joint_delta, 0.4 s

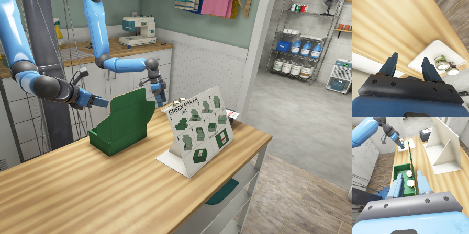R joints 8 30 76 64 -108 100, 590 -92 286, -6 87 -49, 100 6 -2, 36. L joints 18 1 103 -3 -85 12, 483 361 106, 28 15 -95, -50 86 -1, 64. Torso joints 818. Base. Camera 1361 -560 711, -56 67 -48, 74 67 8

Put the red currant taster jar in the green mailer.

L639566411490522512500 B500500500
